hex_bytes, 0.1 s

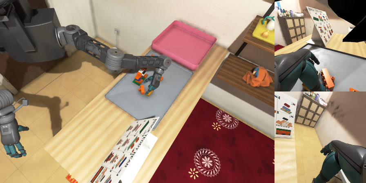R -470 770 220, 0 100 0, 21 0 -98, 96, tips 15 -12 123, 21 106 124, 4 106 125, -13 107 122. L 113 945 660, -56 83 -4, -8 -1 100, 56, tips 15 2 124, 15 -95 125, 6 -43 74, -10 -40 66. Base. Camera 1781, 5 83 55, 100 -5 0

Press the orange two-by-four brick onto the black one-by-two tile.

8008008008008008000008008008008008008008008008008008008007EF81D84380080080069E800800800800800800800800800800800800800800800
